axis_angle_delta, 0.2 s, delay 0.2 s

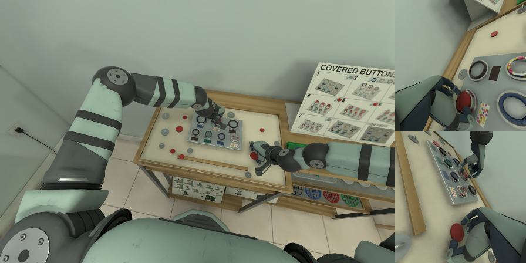R 433 -179 9, 0 0 -100, 91 41 0, 23, tips 13 15 91, 13 65 92, 5 37 63, -8 34 56. L 572 -6 33, -1 -1 -100, -90 44 0, 19, tips 14 -17 91, 14 -59 92, 6 -38 52, -8 -36 47. Base. Head 10 57. Camera 124 11 623, 53 9 -84, 17 -98 0

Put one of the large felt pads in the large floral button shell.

right position: 0.0 0.0 0.0; gripper: 1.7; thumb: 0.1 0.2 0.0; index: 0.1 -0.8 0.0; middle: 0.0 0.0 -0.1; ring: 0.0 0.0 0.0
left position: -0.1 -0.1 0.3; rotation: -1.00 -0.08 0.03 0.4; gripper: 2.3; thumb: -0.1 0.4 0.0; index: -0.1 -0.5 0.0; middle: 0.0 0.0 0.0; ring: 0.0 0.0 0.0
base: 0.0 0.0 0.0
